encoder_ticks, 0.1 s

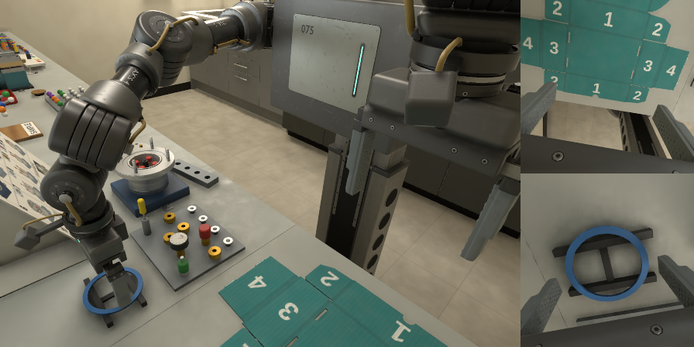R joints 93 -13 -126 39 -67 29 -34, 638 -24 45, 0 0 -100, 4 -100 0, 110. L joints -26 139 40 121 -67 37 157, 424 346 323, 0 0 -100, 0 -100 0, 110. Torso joints 752. Base. Camera 697 438 517, -56 -63 -53, -76 65 3
3101,1896,618,2497,1285,2378,1659,110,1751,3632,2506,3420,1284,2473,3832,110,752,0,0,2048

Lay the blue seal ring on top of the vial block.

3091,1891,610,2484,1292,2381,1656,110,1750,3632,2506,3420,1284,2473,3832,110,752,0,0,2048
